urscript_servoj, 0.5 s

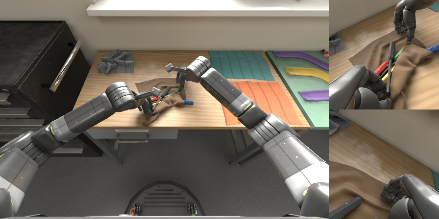R joints 54 19 -52 79 28 -68 48, 614 -73 797, 0 17 -99, 100 0 0, 46, tips 15 16 125, 21 78 125, 4 77 125, -12 78 122, -27 79 109. L joints 46 33 -58 113 34 -79 69, 452 63 800, -14 -27 -95, -99 0 14, 4, tips 15 -37 124, 21 -57 125, 4 -56 125, -12 -57 121, -28 -59 109. Torso joints 260. Base. Head 0 52. Camera 100 1 1337, 56 0 -83, 0 -100 0
servoj([0.9354, 0.3286, -0.9002, 1.3819, 0.4920, -1.1839, 0.8425]) # right
rq_move(133) # right
set_thumb([0.015, 0.016, 0.125]) # right
set_index([0.021, 0.078, 0.125]) # right
set_middle([0.004, 0.077, 0.125]) # right
set_ring([-0.012, 0.078, 0.122]) # right
set_little([-0.027, 0.079, 0.109]) # right
servoj([0.7947, 0.5758, -1.0050, 1.9658, 0.5885, -1.3817, 1.1983]) # left
rq_move(244) # left
set_thumb([0.015, -0.037, 0.124]) # left
set_index([0.021, -0.057, 0.125]) # left
set_middle([0.004, -0.056, 0.125]) # left
set_ring([-0.012, -0.057, 0.121]) # left
set_little([-0.028, -0.059, 0.109]) # left
set_torso([0.260])
set_base([0.000, 0.000, 0.0000])
set_head([0.0000, 0.9066])

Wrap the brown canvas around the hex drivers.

servoj([0.9350, 0.3282, -0.9002, 1.3775, 0.4947, -1.1841, 0.8411]) # right
rq_move(131) # right
set_thumb([0.015, 0.017, 0.124]) # right
set_middle([0.003, 0.078, 0.126]) # right
set_little([-0.027, 0.080, 0.109]) # right
servoj([0.7877, 0.5059, -1.0369, 1.9996, 0.5269, -1.4498, 1.2591]) # left
rq_move(245) # left
set_thumb([0.015, -0.038, 0.124]) # left
set_little([-0.028, -0.060, 0.109]) # left
set_base([0.000, 0.000, -0.0001])
set_head([-0.0022, 0.9062])
